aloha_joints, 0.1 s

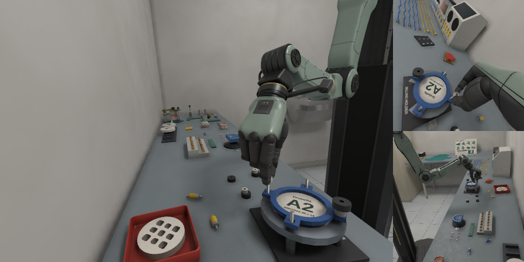R joints -5 11 98 10 -73 -16, 635 104 116, 0 0 -100, 93 36 0, 1, tips 19 43 148, 21 71 150, 8 54 75, -14 51 67. Torso joints 749. Camera 929 355 317, -44 -86 -25, -88 48 -8
[-0.092, 0.191, 1.709, 0.174, -1.278, -0.279, 0.01, 0.019, 0.043, 0.148, 0.021, 0.071, 0.150, 0.008, 0.054, 0.075, -0.014, 0.051, 0.067, 0.749]

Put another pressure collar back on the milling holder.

[-0.089, 0.187, 1.706, 0.180, -1.269, -0.284, 0.00, 0.020, 0.052, 0.146, 0.022, 0.062, 0.147, 0.008, 0.054, 0.075, -0.014, 0.051, 0.068, 0.749]
